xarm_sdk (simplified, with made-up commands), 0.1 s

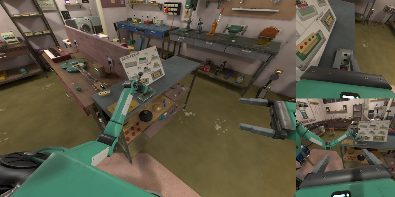R 474 -198 1156, 17 95 -26, 98 -15 10, 110. L 797 261 915, 75 -34 -56, -41 -91 0, 26. Base. Camera 134 28 1445, 69 25 -67, 34 -94 0
right.set_servo_cartesian([474.1, -198.4, 1156.1, 159.6, -73.8, 100.9])
right.set_gripper_position(850)
left.set_servo_cartesian([796.8, 261.3, 914.6, -179.6, -55.8, -24.8])
left.set_gripper_position(198)
base.move(0.0, 0.0, 0.0)

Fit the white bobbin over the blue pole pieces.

right.set_servo_cartesian([474.3, -198.4, 1156.0, 159.4, -73.7, 101.1])
left.set_servo_cartesian([796.3, 262.0, 911.9, -179.6, -55.8, -24.7])
left.set_gripper_position(168)
base.move(0.1, 0.0, 0.0)
